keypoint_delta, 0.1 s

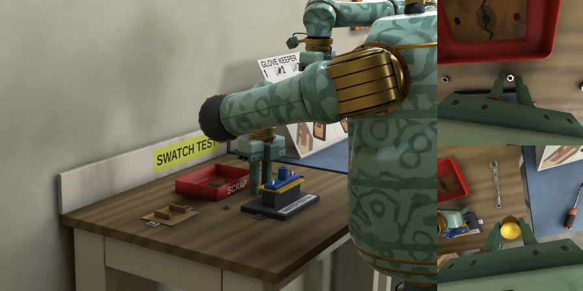R 247 325 1797, -1 100 0, 55 1 83, 37. L 104 511 1637, -1 100 -1, 76 1 64, 24. Base. Camera 1387, 0 24 97, 100 -1 0

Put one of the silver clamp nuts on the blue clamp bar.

R500499500503500504497500495 L500505500499499501500499501 B500500500
